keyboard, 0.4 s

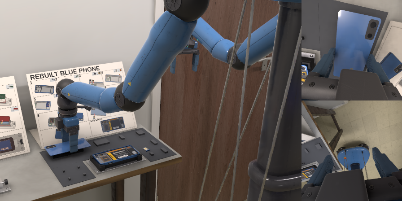R 157 509 1630, 0 100 0, 93 0 36, 94. L -288 728 1339, 0 100 0, -52 0 86, 75. Base. Camera 764, 1 37 93, 100 -3 0

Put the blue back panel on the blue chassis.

L> d68 r30 s19 x4
